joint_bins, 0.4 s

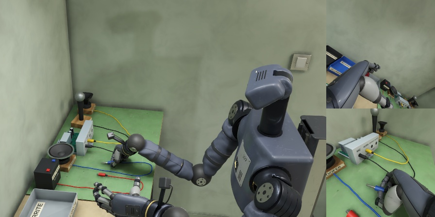R joints 22 1 3 101 152 93 -95, 589 -325 0, 45 13 -88, 6 -99 -12, 1, tips 18 35 105, 18 59 106, 7 44 71, -10 40 62, -21 39 56. L joints 36 13 18 126 57 -90 70, 525 189 352, 27 -95 -18, -96 -28 0, 96, tips 15 12 123, 21 -106 124, 4 -106 125, -13 -107 122, -28 -104 102. Torso joints 679. Base. Camera 461 1052 1128, -5 -85 -52, -100 3 5

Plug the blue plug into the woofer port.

147 135 139 134 134 149 113 0 127 127 129 128 129 129 128 128 125 128 128 126 128 128 126 128 128 128 128 128 128 128 255 128 128 128 128 128 128 128 128 128 128 128 128 128 128 128 128 128 128 128
